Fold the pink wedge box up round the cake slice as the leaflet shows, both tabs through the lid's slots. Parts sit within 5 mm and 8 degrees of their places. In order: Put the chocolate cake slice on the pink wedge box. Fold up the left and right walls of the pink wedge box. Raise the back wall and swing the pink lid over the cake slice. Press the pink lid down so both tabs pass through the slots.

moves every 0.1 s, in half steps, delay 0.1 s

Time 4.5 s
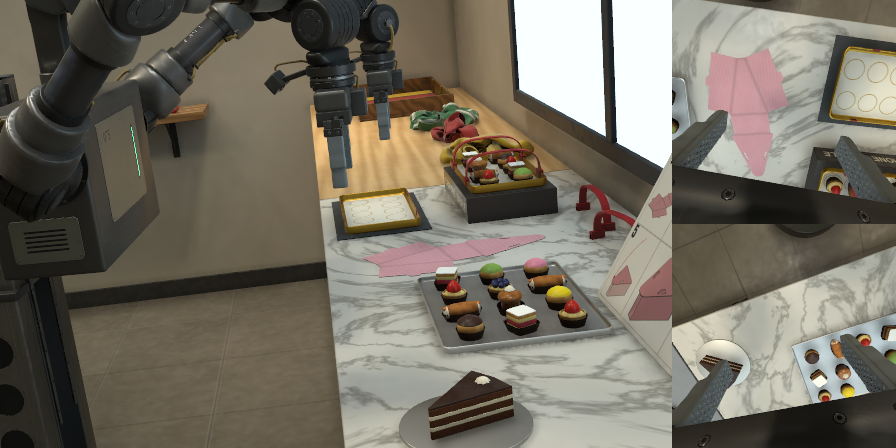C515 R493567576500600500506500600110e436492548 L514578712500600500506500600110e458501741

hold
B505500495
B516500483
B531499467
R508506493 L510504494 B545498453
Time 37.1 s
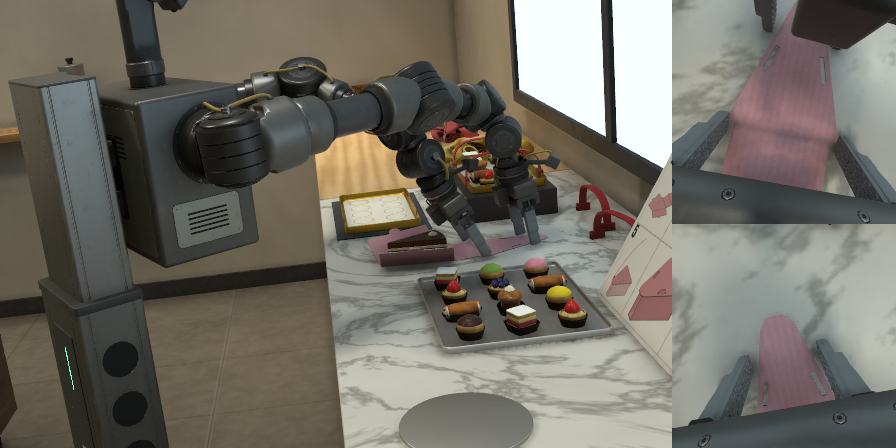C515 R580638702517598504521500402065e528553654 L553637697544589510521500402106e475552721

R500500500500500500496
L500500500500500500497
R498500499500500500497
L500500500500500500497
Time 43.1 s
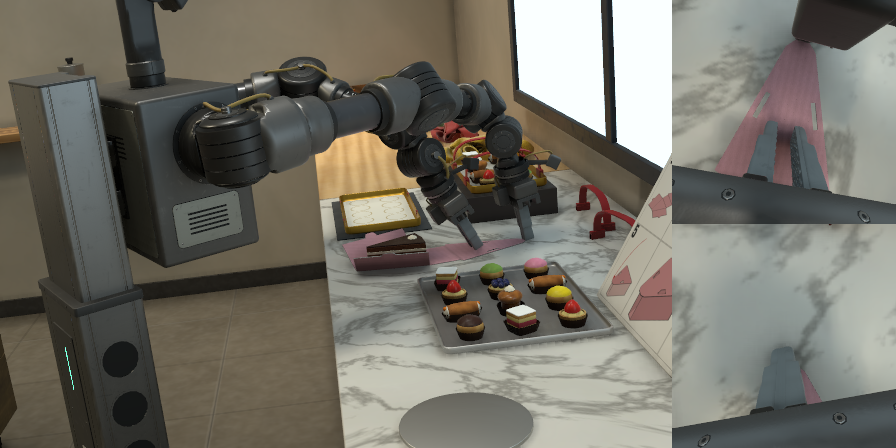C515 R580638702517599504521500402000e528554654 L553637697544589510521500402015e475552721

L500500500
L500500500500500500497
hold
L500500500500500500497
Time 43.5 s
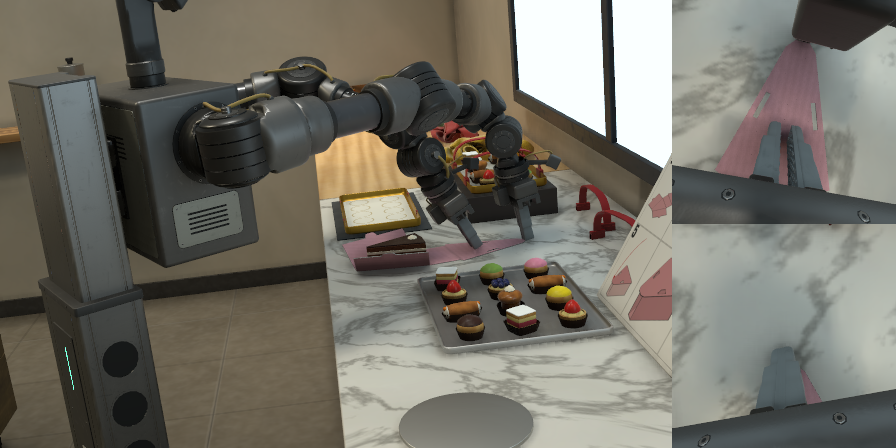C515 R580638702517599504521500402000e528554654 L553637697544589510521500402009e475552721

hold
R498498499500500500540 L498498499500500500540
R498492499500500500540 L498492499500500500540
R498486499500502500540 L500486500500500500540
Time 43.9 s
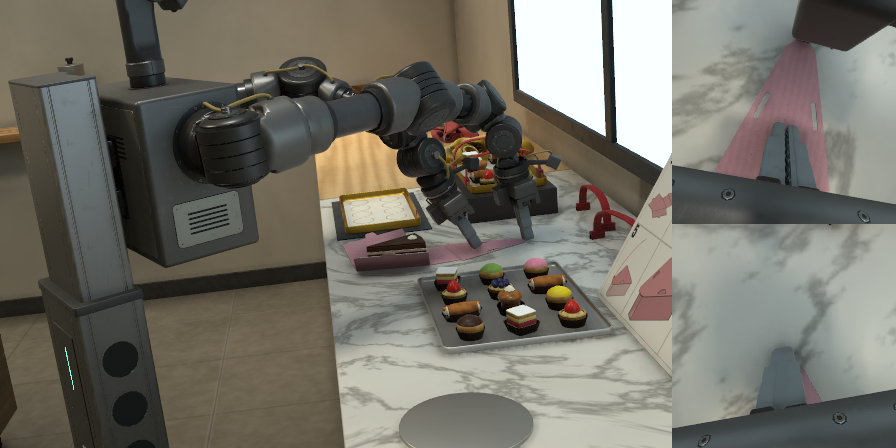C515 R580638702517599504521500402001e528553654 L553637697544589510521500402002e475552721

R498486495500504504540 L499488497500504500540
R499490490498506508540 L496492495499506502540
R498494487497506510527 L495494493499506502540
R498496492498506508500 L496496495499504502540
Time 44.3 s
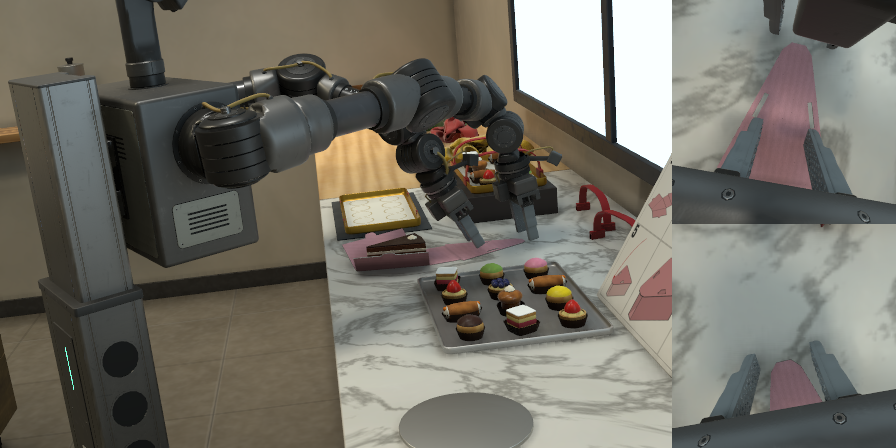C515 R580636702515599503519500402052e528552655 L553635696544589509520500402043e475550722

R498496495 L497498496500504500540
L498498499500502500531
hold
R500500500
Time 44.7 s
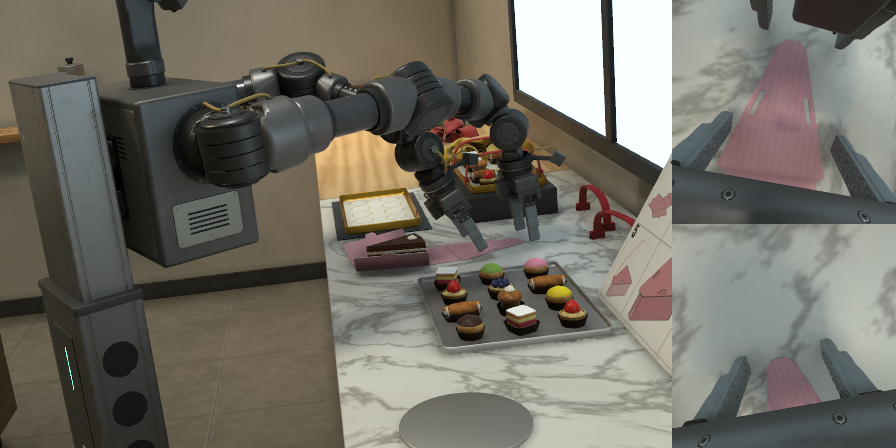C515 R579635700511599502516500401072e527553656 L552634695544590507517500401108e475549722

hold
B496500502
L500500500 B484500507
B471500512
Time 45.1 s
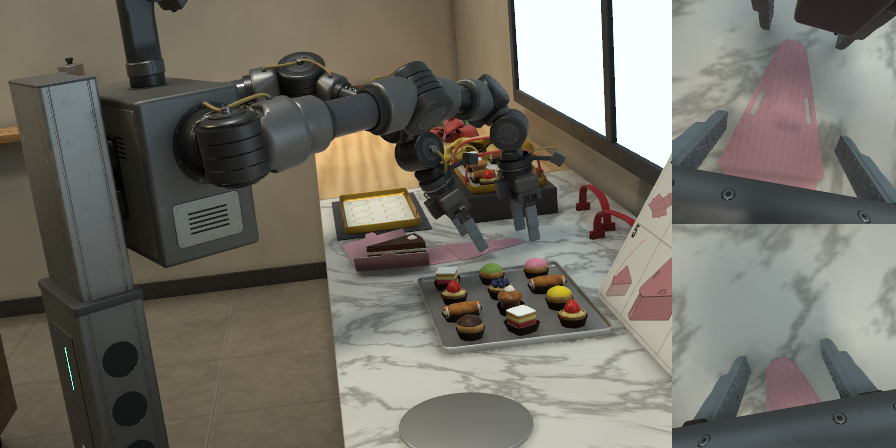C515 R579635700511599502516500401072e526553656 L552634696543590507517500401110e474549722

B467500513
B477500510
hold
hold
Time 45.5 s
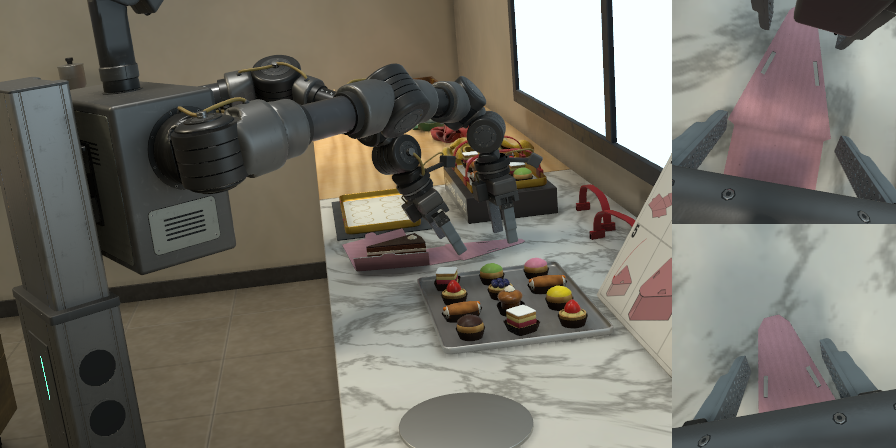C515 R566634699511599502519500402072e516553654 L539633693544589509520500402110e462549718

hold
hold
hold
hold
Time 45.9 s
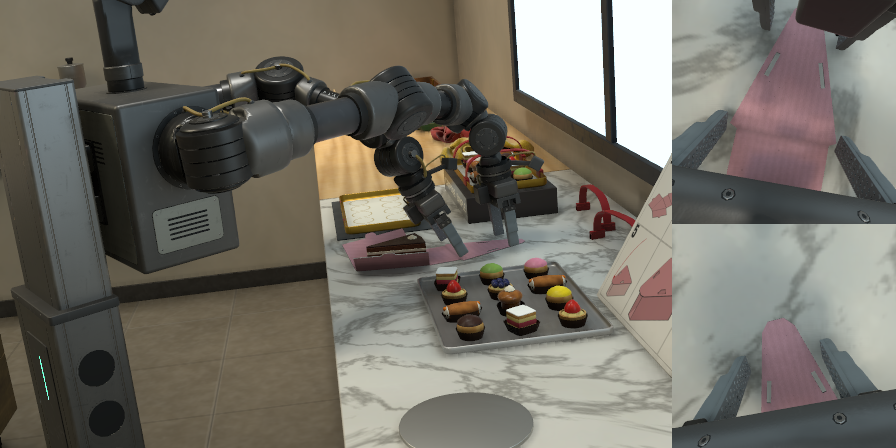C515 R568637700510599502520500402072e516554654 L542635695543590509520500402110e462549718

hold
hold
hold
hold
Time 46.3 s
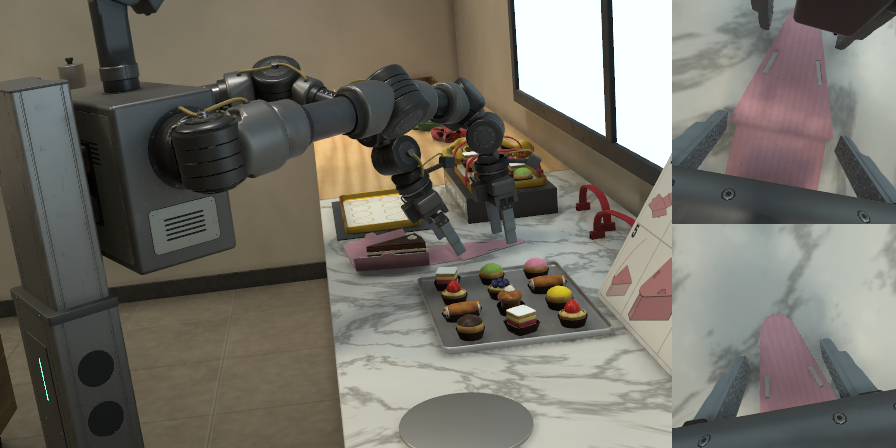C515 R567635699511599502520500402072e516553654 L541634694543590509520500402110e462549718

hold
R499506502500498500500 L498506499
R499512502500496500497 L500516500500498500500
R497514501 L500518500
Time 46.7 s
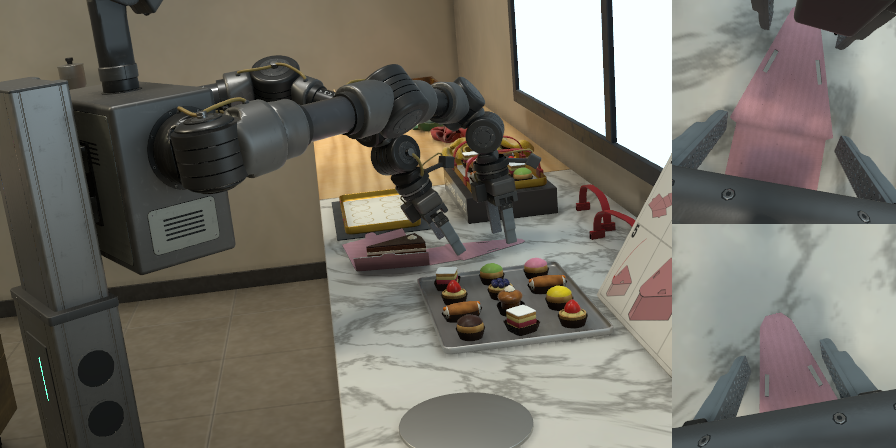C515 R567635699511599502520500402072e516554654 L540634694543590509520500402110e462549718

R498510499 L498514499
R498508499500500500497 L498508499
hold
hold
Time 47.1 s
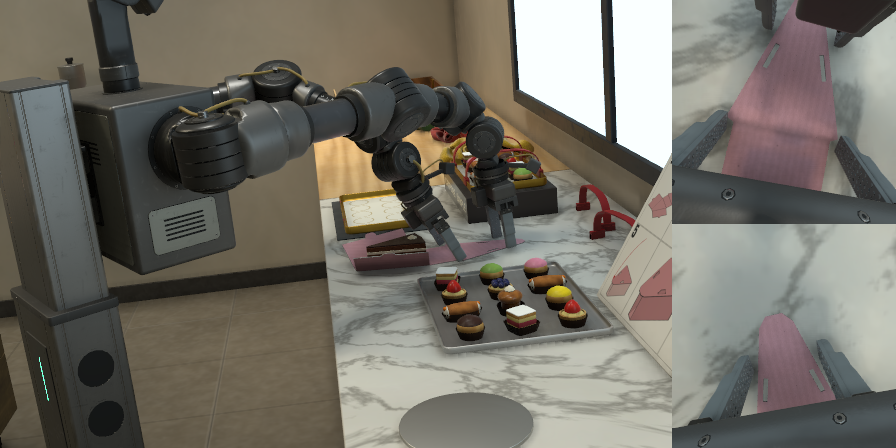C515 R567638699511599502521500402065e517555653 L540637694543590509521500402110e462552718

L500500500500500500497
hold
hold
L500500500500500500497
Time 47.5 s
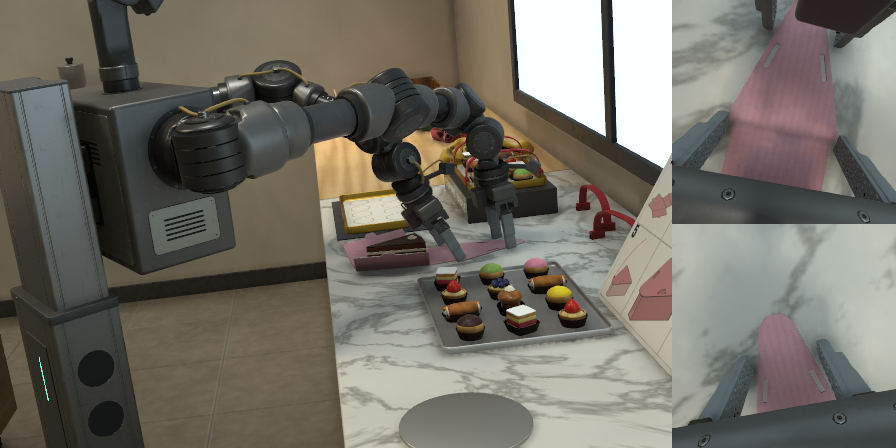C515 R567638699511599502521500402066e517555654 L540637694543590509521500402107e462552718

hold
L500500500500500500497
hold
L500500500500500500497
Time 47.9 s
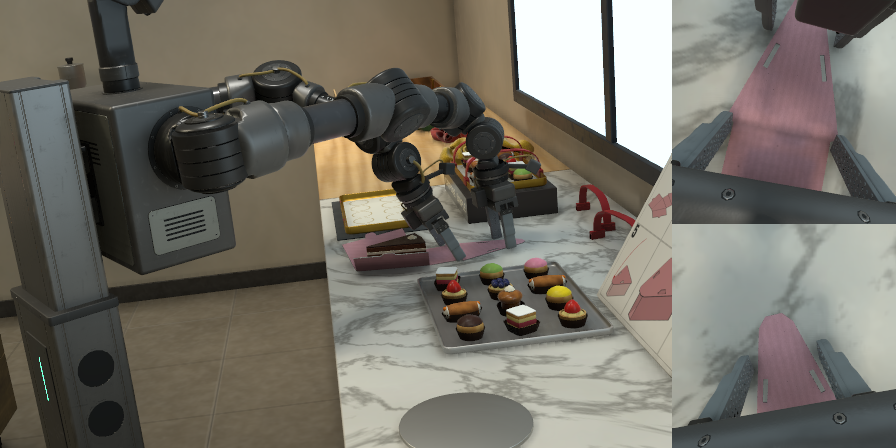C515 R567638699511599502521500402066e517555654 L540637694543590509521500402101e462552718

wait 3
L500498500
L500496500
L500494500
hold
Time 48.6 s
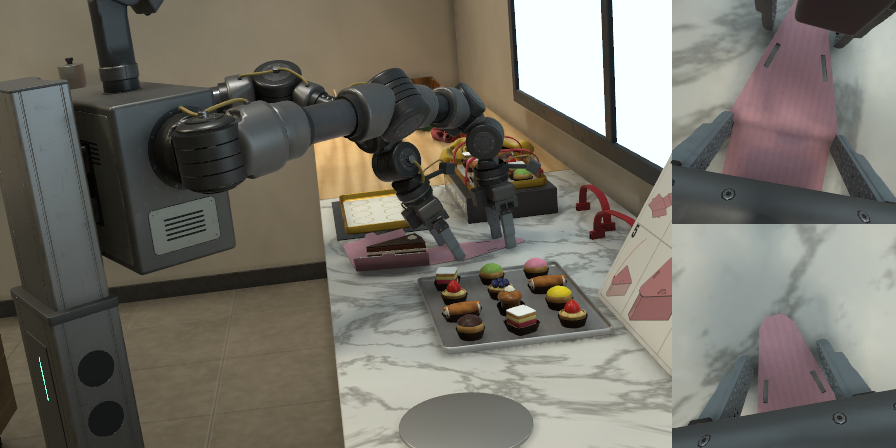C515 R567638699511599502521500402066e517555654 L540637694543590509521500402099e462551718

hold
R500500500500500500497
R500500500500500500496
hold
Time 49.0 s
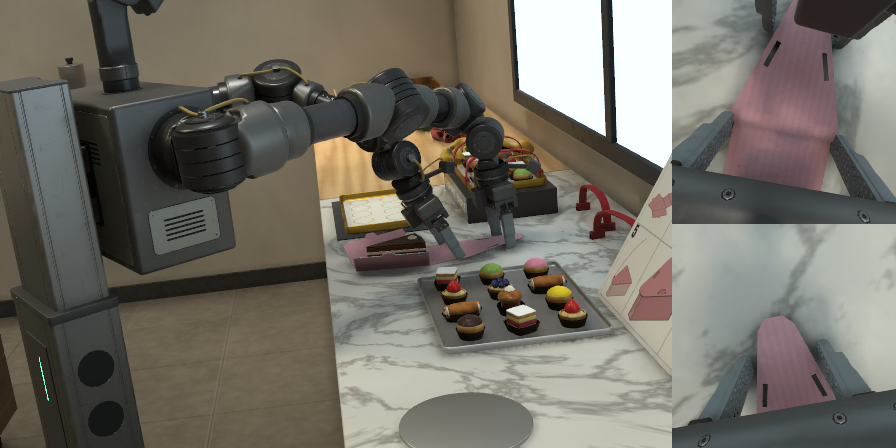C515 R567638699511599502521500402066e517555654 L540637694543590509521500402099e462551718

R500498500500500500497
hold
R500500500500500500497
hold
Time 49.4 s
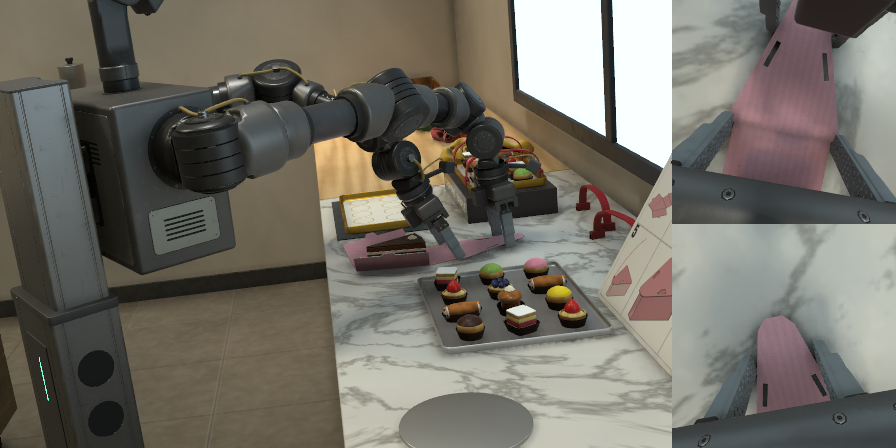C515 R567638699511599502521500402058e516555654 L540637694543590509521500402099e462551718

hold
R500498500500500500496
R500498500500500500509
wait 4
L500498500500500500511
hold
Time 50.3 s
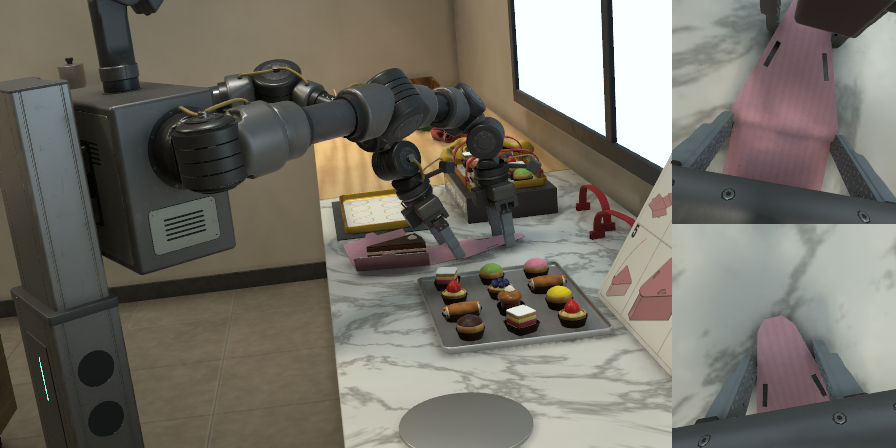C515 R567638700511599502521500402058e516555654 L540637694543590509521500402099e462551718

hold
L498500499
L496492500
L491478500
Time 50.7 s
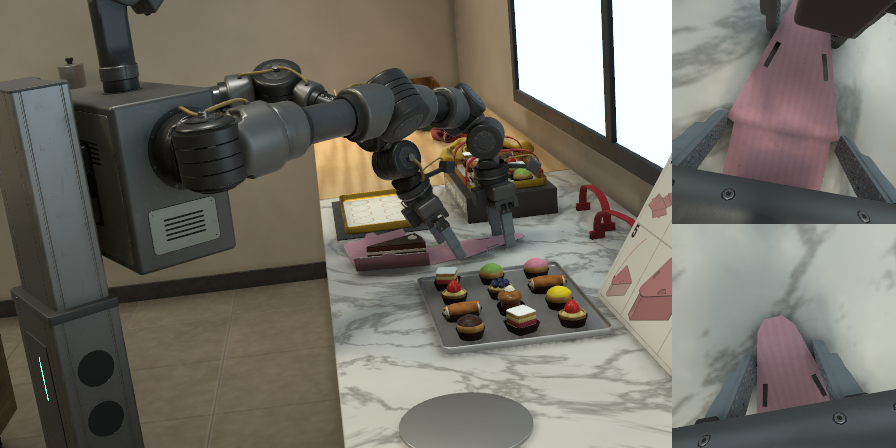C515 R567638700511599502521500402058e516555654 L540637694543590509521500402110e462551718

L477458497501500498500
L457442491500500496500
L437438486502500492500
L420448484501500489500
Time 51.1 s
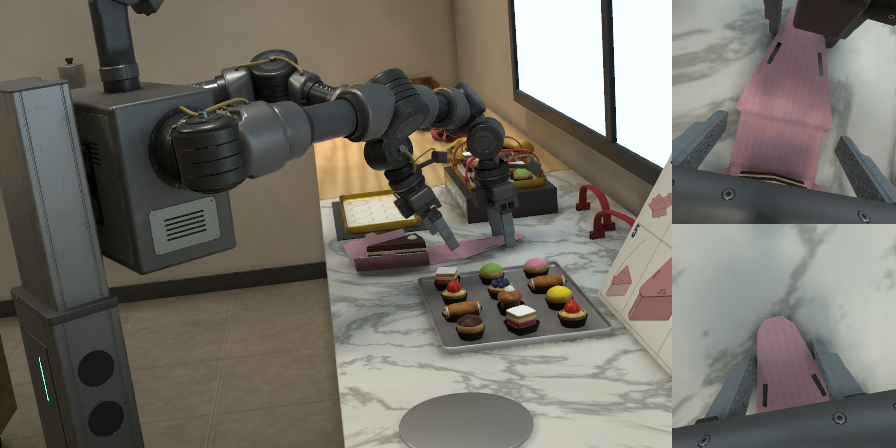C515 R567638700510599502521500402058e516555654 L536630693544589510521500402110e461545722

L408468480501502489500
L402486479503500490500
L399496477502500492500e492478511
L399500477502500492500e496474495
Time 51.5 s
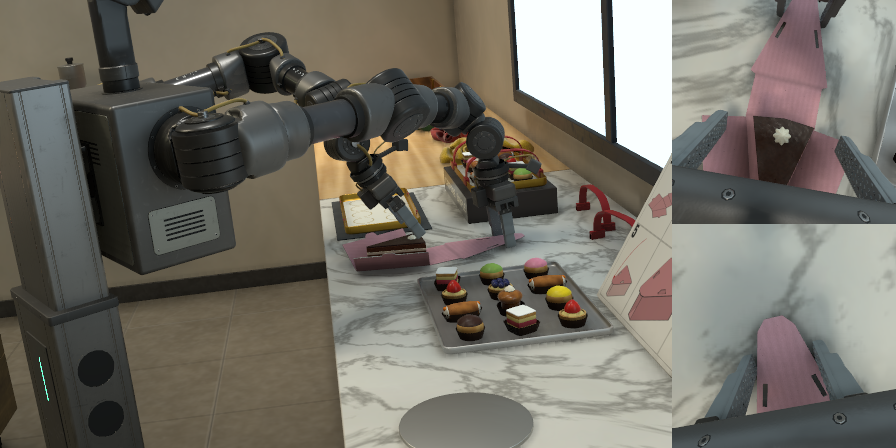C515 R567638700511599502521500402058e516555654 L519622689551585511521500402110e457537730

L400500480501500494500e500478484
L398500479503500495500e503466465
L405508478502500492500e508462439
L415520481504500488500e515470413
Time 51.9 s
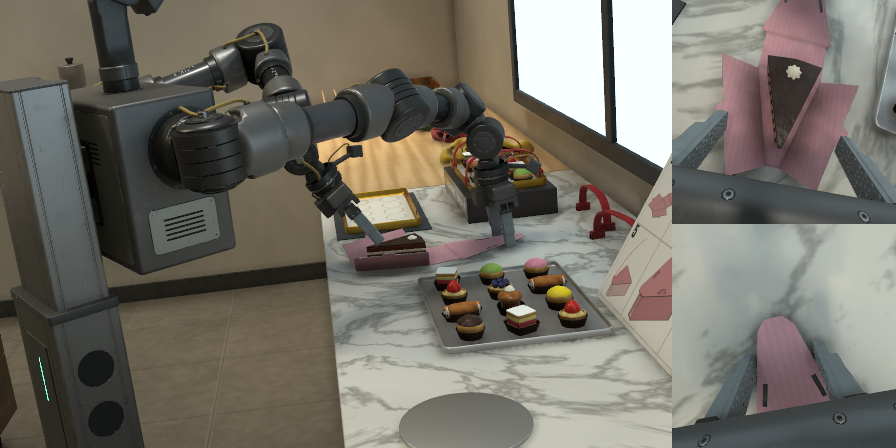C515 R567638699511599502521500402058e516555654 L502622686555583511521499402110e457532728

R498500499 L435528485504500488500e517486409
L457526491503500490500
L477518497
L489510499
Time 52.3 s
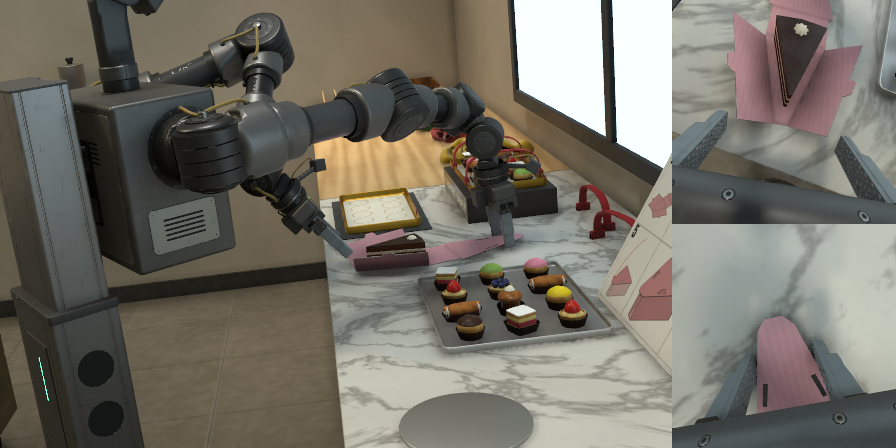C515 R567638699511599502521500402058e516555654 L487625682561578513520500402110e459528712

hold
hold
L500500500501500498500
hold
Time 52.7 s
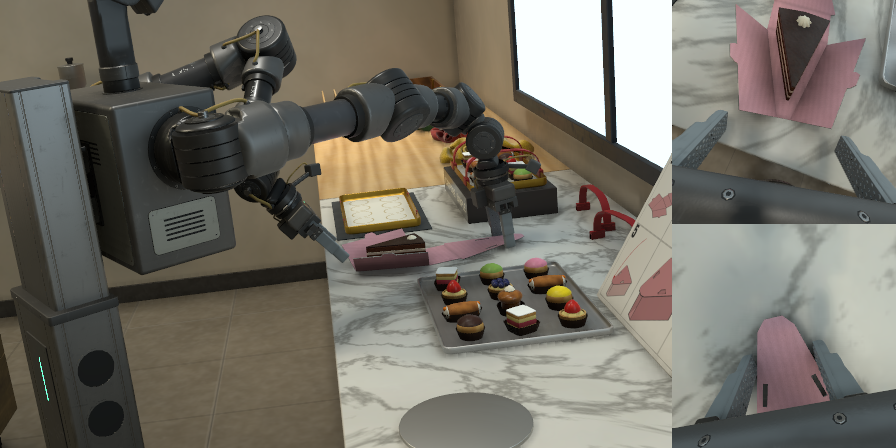C515 R567638700511599502521500402058e516555654 L485627682562577513521500402110e460529710

hold
L509492500500500504460
L519484503498498508460
L535474507496498512460
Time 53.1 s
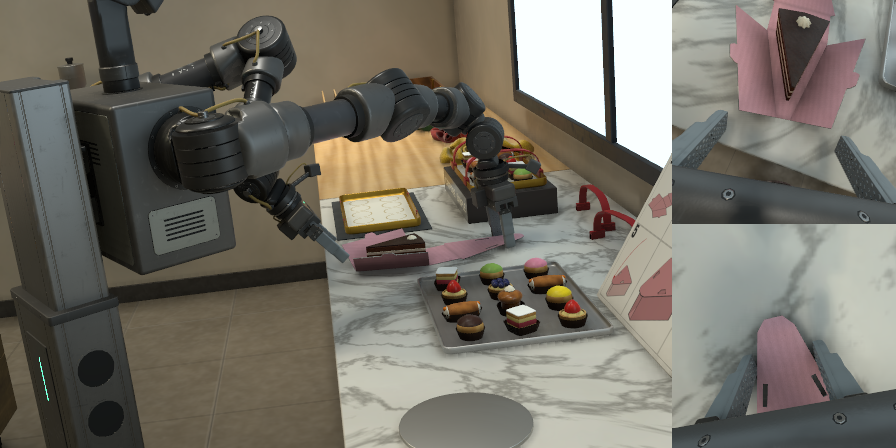C515 R567638700511599502521500402058e516555654 L485627682562577513520500402107e460529710

L552472510496500516470
L566480513496500516500
L571492516496500516500
L569500515496500516500
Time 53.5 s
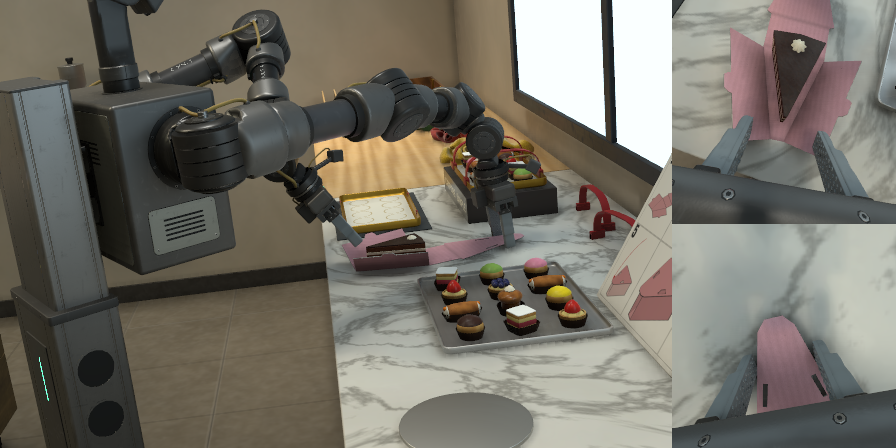C515 R567638700511599502521500402058e516555654 L493622683556582512521500402062e457527723

L571502516496498516500
L569506515497498514500
L566514513498500512500
L547534510497500510500
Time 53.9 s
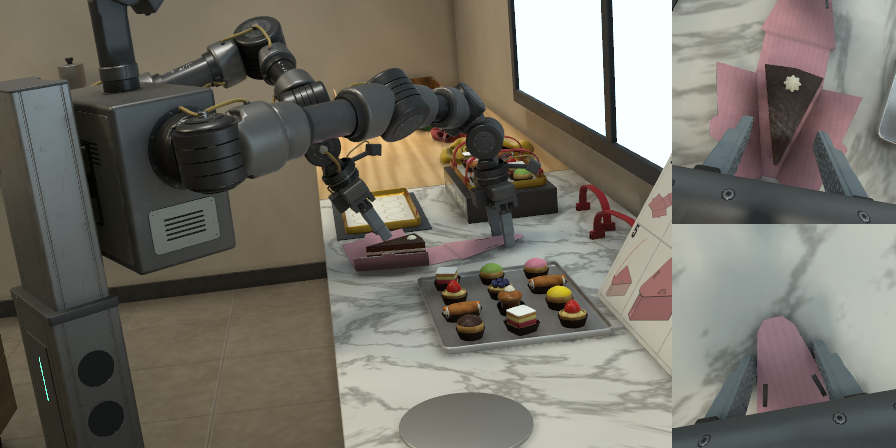C515 R567638700511599502521500402058e516555654 L508623687545589510522500403062e456530728

L523548503e511534492
L506546501
L500530500
L498514499
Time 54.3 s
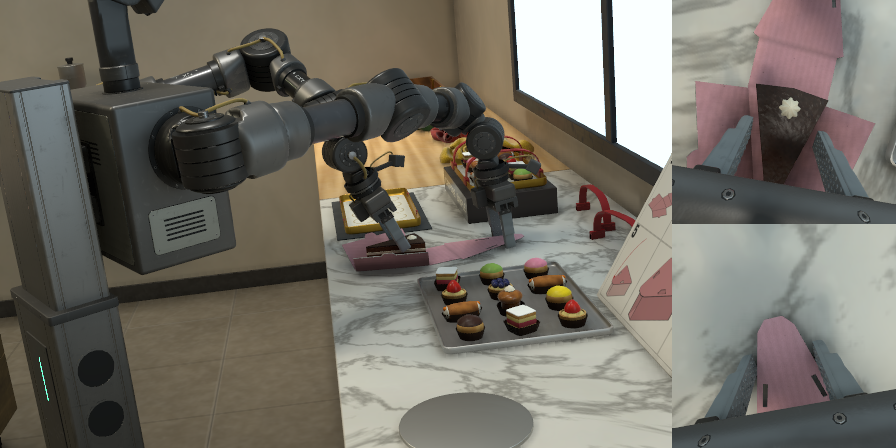C515 R567638700510599502521500402058e516555654 L515630688541591509522500403062e458537726

hold
hold
L500500500500500500488
hold
hold
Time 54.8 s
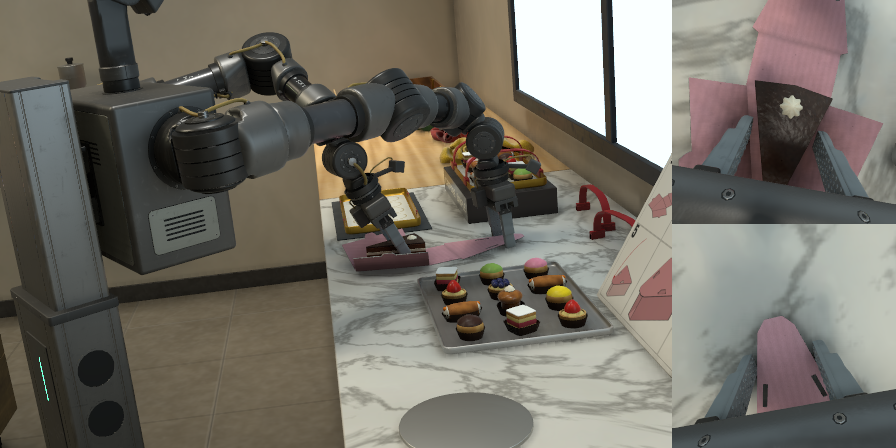C515 R567638700511599502521500402058e516555654 L515632688541591509522500403062e459538726

hold
L499500502500500500493
hold
L498500499500500500490
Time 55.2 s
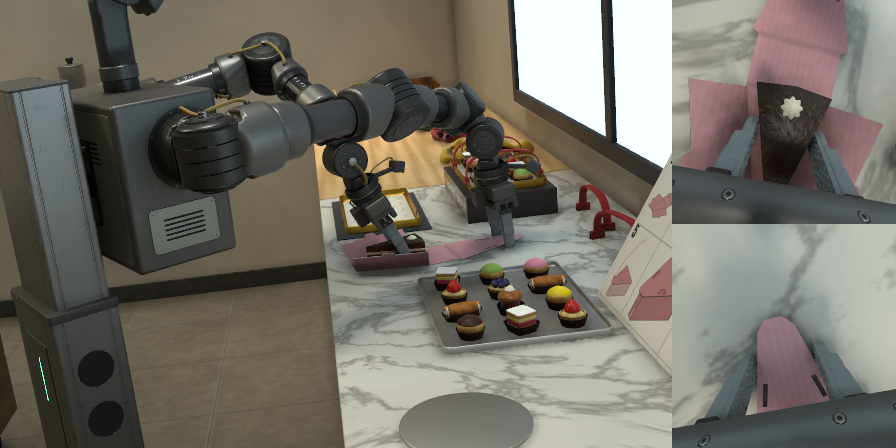C515 R567638700511599502521500402058e516555654 L515632688541591509522500403050e459538726

L498500499
hold
hold
hold
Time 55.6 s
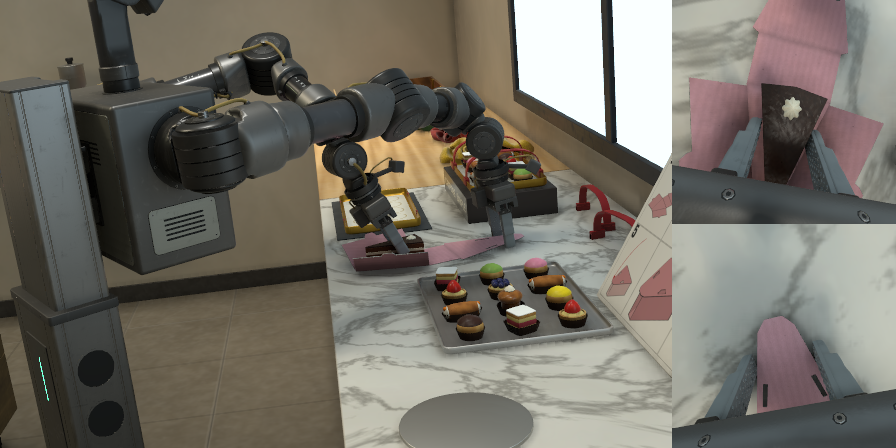C515 R567638700511599502521500402058e516555654 L515632688541591509522500403045e459538726

hold
L500498500
L500496500
L496494500
L492494498500502500500
L490496497
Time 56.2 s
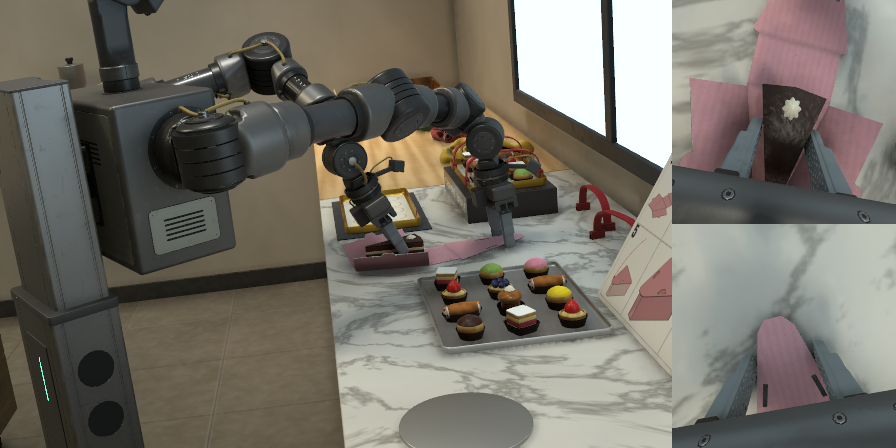C515 R567638700511599502521500402058e516555654 L515632688541591509522500403043e458538726

L492500498
hold
L498504499500500500518
hold
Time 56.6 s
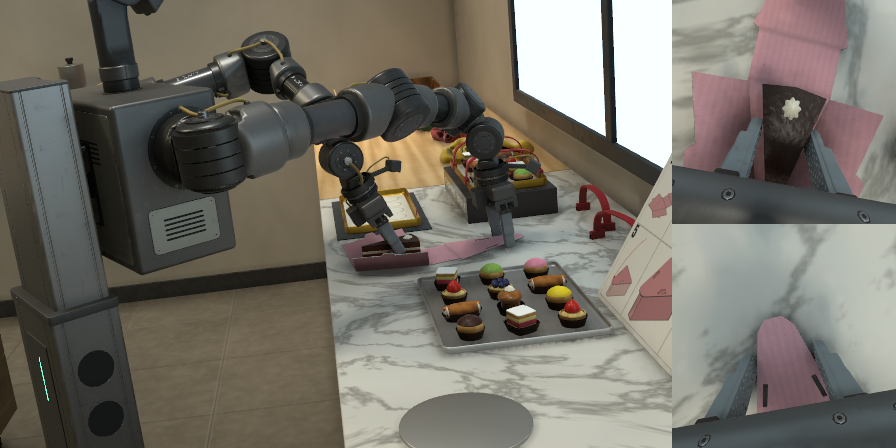C515 R567638700511599502521500402058e516555654 L513632688541591509522500402043e458538727

hold
hold
hold
hold
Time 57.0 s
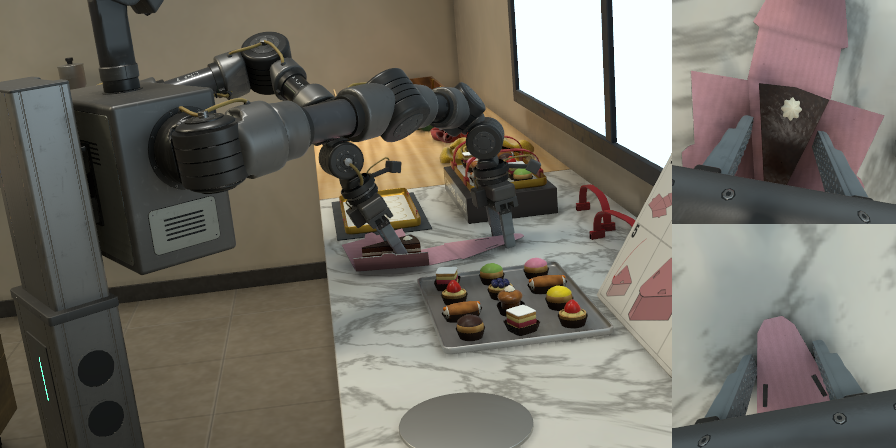C515 R567638700511599502521500402058e516555654 L513632688541591509522500402061e458538727

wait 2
L500482500
L496462500501500498540
L473446495501500494540
L445444488504500488540
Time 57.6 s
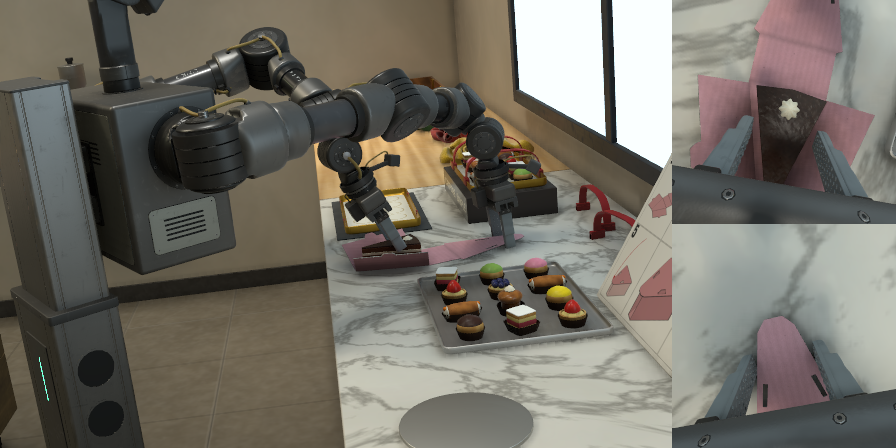C515 R567638700510599502521500402058e516555654 L513628688542590509522500402068e458535727

L416462482505500482535
L400488480506500476500e500470470
L400514478504500475500e513488441
L415524481505500478500
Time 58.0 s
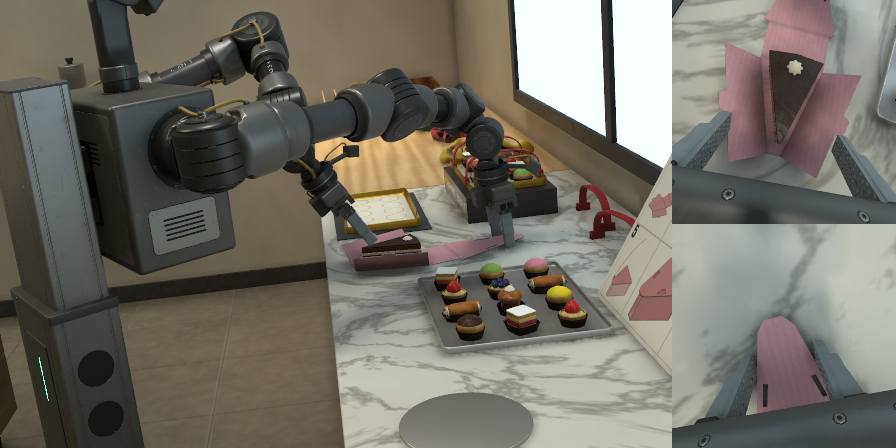C515 R567638700511599502521500402058e516555654 L496622684554584512521500402109e456528726

L439528487504500484500
L464524492504500488500
L483516498501500494500
L494506499
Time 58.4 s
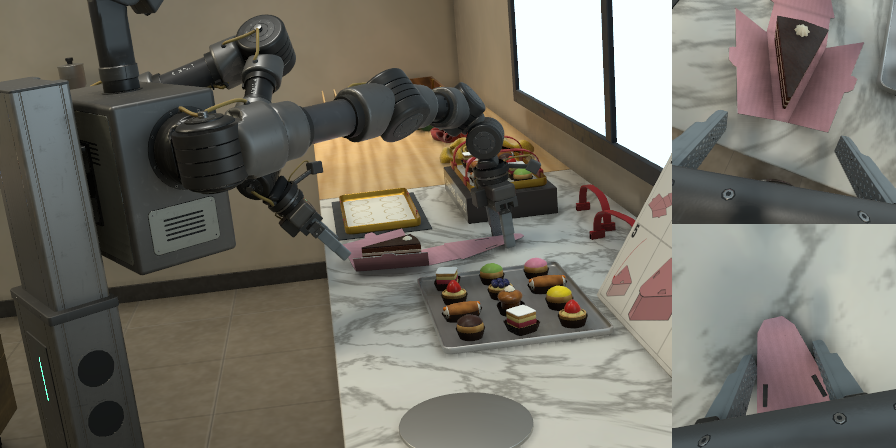C515 R567638699511599502521500402058e516555654 L485626682563577513521500402110e460529711

hold
hold
hold
L502512501
L506522501502500501500
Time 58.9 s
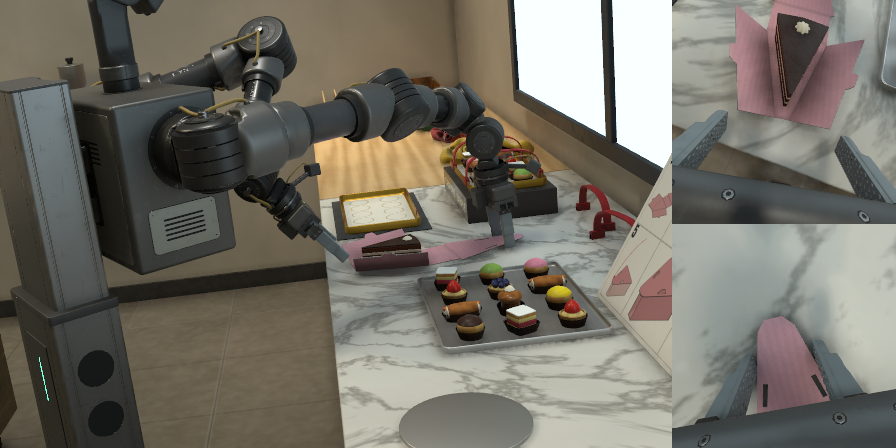C515 R567638700511599502521500402058e516555654 L485627682563577513521500402110e460530709

L520528504
L535522507
L532512508
L521500507
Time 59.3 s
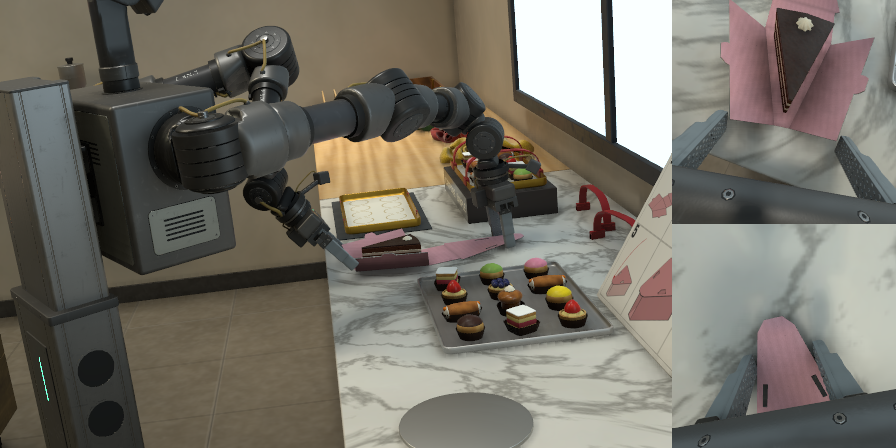C515 R567638699511599502521500402058e516555654 L489632683562577514521501402110e461535712

L510496503
L504496500501500498500
hold
R500500500 L500500500500500500460
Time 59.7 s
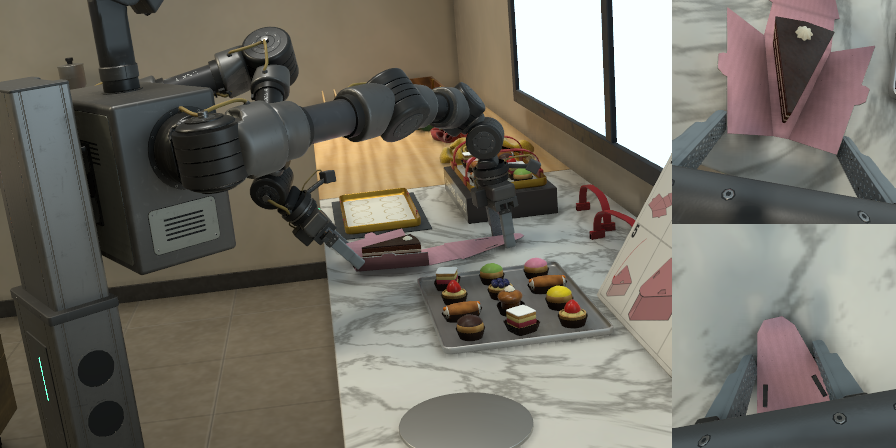C515 R567638700511599502521500402057e516555654 L491631683563577514521501402110e461535715

L500500500500500500460
L500500500500500500460
L498500499500500500490
L500500500500500500460
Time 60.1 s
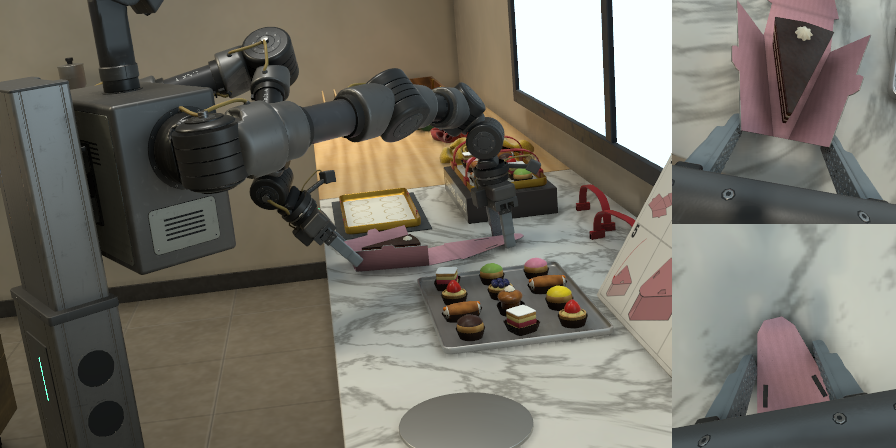C515 R567638700511599502521500402057e516555654 L492631683563577514521501402072e461535714

L500500500500500500490
L500500500500500500490
L499500502500500500490
L500500500500500500490
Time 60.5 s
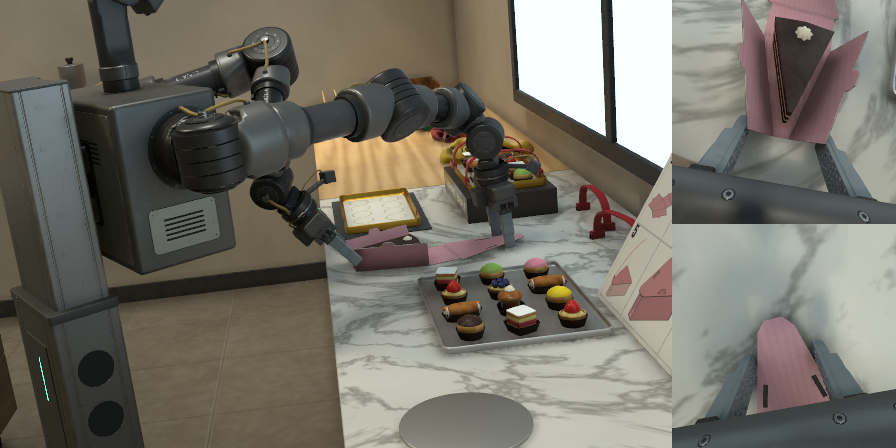C515 R567638700511599502521500402057e516555654 L491631683563577514521501402059e461535715

L500500500500500500490
L498500499500500500484
hold
hold
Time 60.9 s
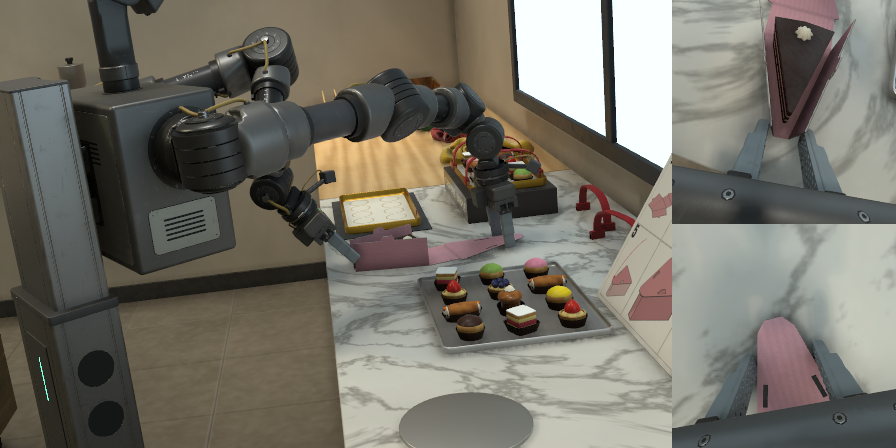C515 R567638700511599502521500402057e516555654 L491631683563577514521501402031e461535715

hold
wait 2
R500492500
R500484500500502500500
R496464500
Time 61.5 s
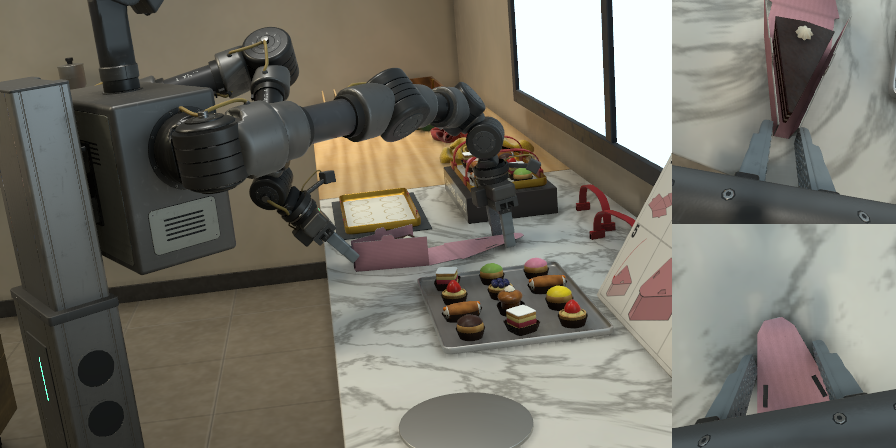C515 R567637700511599502521500402057e516555654 L491631683563577514521501402024e461535715

R489446499
R480428496501500503500
R470420493
R456414490500500504500
